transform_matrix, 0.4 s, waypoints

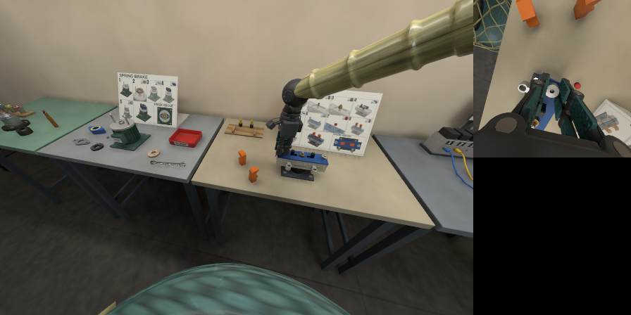R 681 -40 114, 0 0 -100, 98 18 0, 21. Base. Camera 132 20 532, 72 18 -67, 24 -97 0
matrix: -0.180 0.984 0.001 0.681 0.984 0.180 0.003 -0.040 0.002 0.001 -1.000 0.114; gripper: 0.021
base: 0.000 0.000 0.000

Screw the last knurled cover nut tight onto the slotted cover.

matrix: -0.193 0.981 0.001 0.681 0.981 0.193 0.003 -0.040 0.003 0.002 -1.000 0.115; gripper: 0.036
